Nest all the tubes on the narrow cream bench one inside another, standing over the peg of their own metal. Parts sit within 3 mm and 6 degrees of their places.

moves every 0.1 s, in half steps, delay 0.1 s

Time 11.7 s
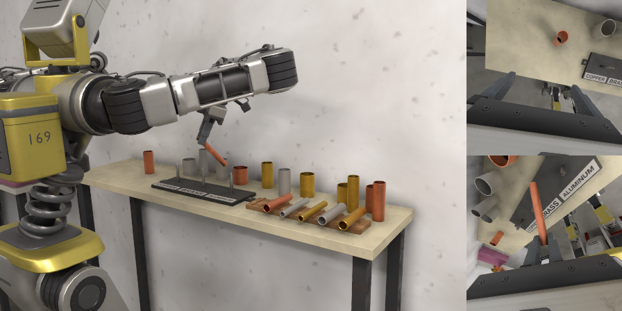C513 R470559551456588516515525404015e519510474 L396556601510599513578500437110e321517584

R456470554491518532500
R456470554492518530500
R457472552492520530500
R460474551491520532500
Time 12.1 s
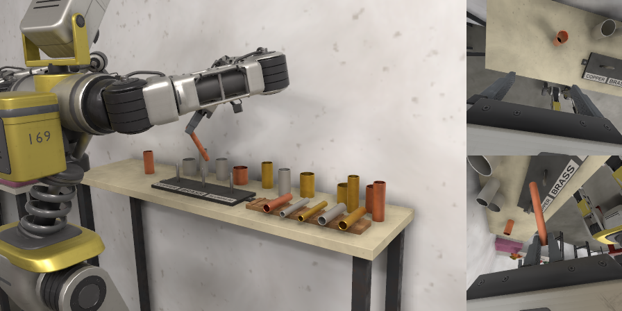C513 R461553562439577518496519402015e516512483 L396556601510599513578500437110e321517584

R461476549491518532500
R462482548490518531500
R465484547491518529500
R470492541492518530500
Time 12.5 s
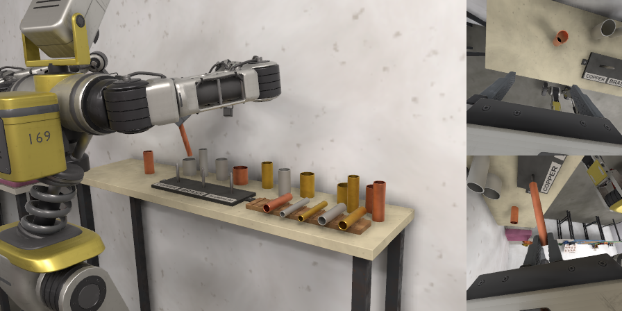C513 R453549573425563522479509403015e512517491 L396556601510599513578500437110e321517584

R474500534493518528500
R484512521495514522500
R494520510497508514500
R499520502499504506500
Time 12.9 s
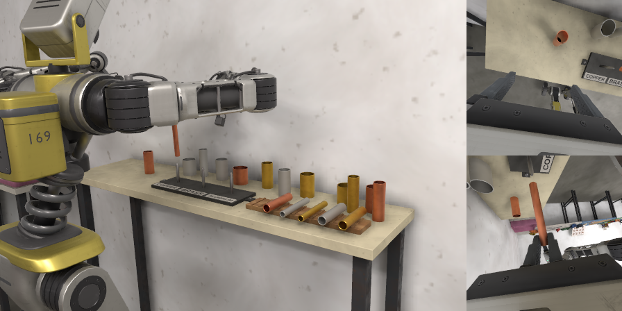C513 R449551578418550528468501405015e512524493 L396556601510599513578500437110e321517584

R500516500
hold
hold
hold
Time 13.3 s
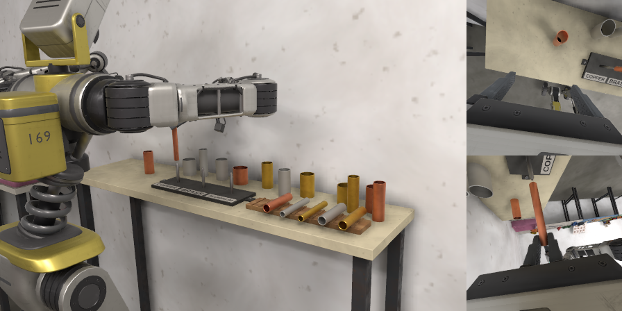C513 R449553578418550528468500405015e512525493 L396556601510599513578500437110e321517584

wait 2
R503506499
R505514498497500501500
R504520500
R500522500
R500526500e499504502
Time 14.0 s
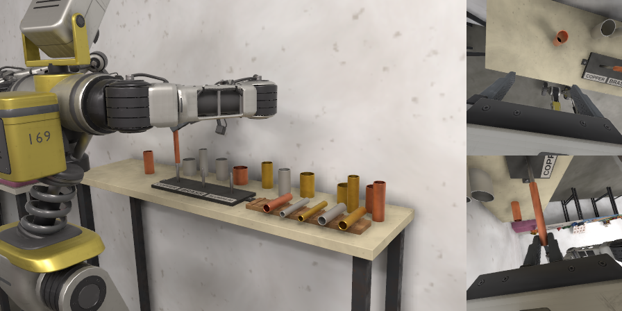C513 R450556578418550527468499405015e512527493 L396556601510599513578500437110e321517584

R500530500e499506502
R500538500
R500546500
R500544500 L500500500501500498500
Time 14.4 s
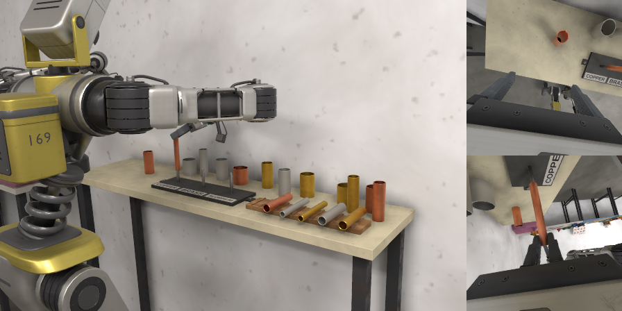C513 R450563578418550527468499405015e511530493 L396556601510599513578500437110e321517584

R500538500
R500526500
R500516500
hold
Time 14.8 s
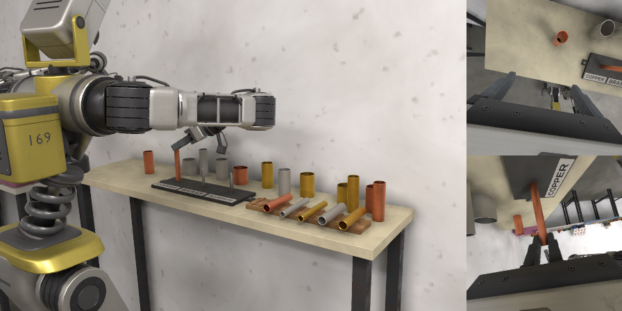C513 R450571578418550527468499405015e511534493 L396556601511598514578500437110e321517584

hold
R500500500
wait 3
R500500500500500500516
hold
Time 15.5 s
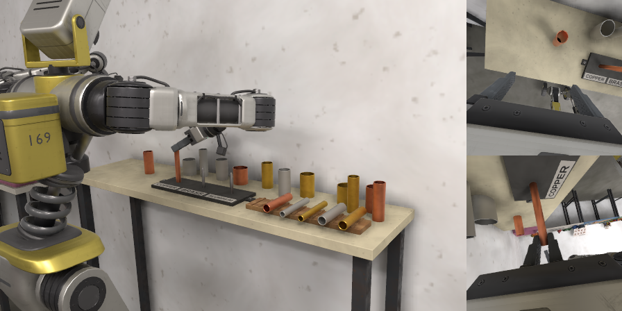C513 R450571578418550527468499405027e511534493 L396556601511598514578500437110e321517583

hold
hold
hold
R500498500
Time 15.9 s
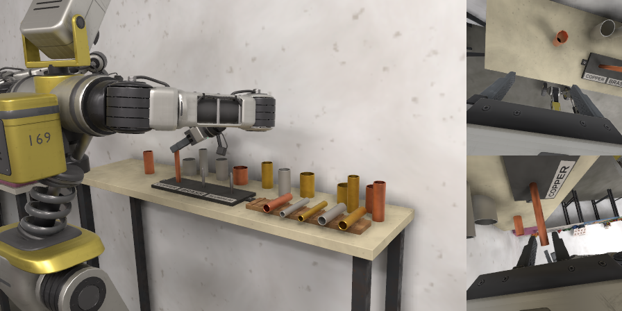C513 R450571578418550527468499405031e511534493 L396556601511598514578500437110e321517584

R501494498
R501486498501500498500
R502478497503498495500
R506474494505494487500
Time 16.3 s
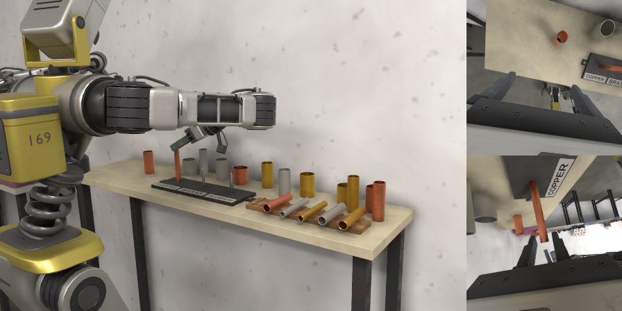C513 R450568577419551528468501405031e511532493 L396556601511598514578500437110e321517584

R512474486504488480500
R522480473507486472500
R529488464509484468500
R537496459510482469500
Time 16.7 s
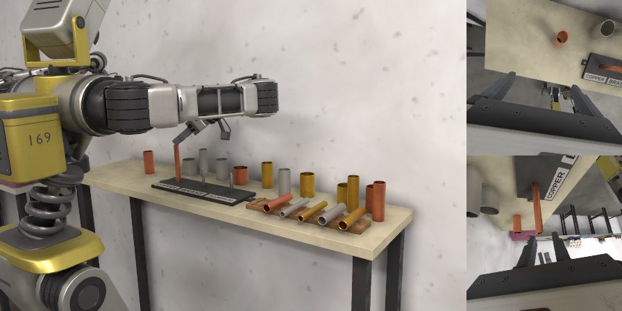C513 R454564572427565523479511403031e513523490 L396556601511598514578500437110e321517584

R539502455510482469500
R541506452509484468500
R544510449509484468500
R548514447509482468500e515468456
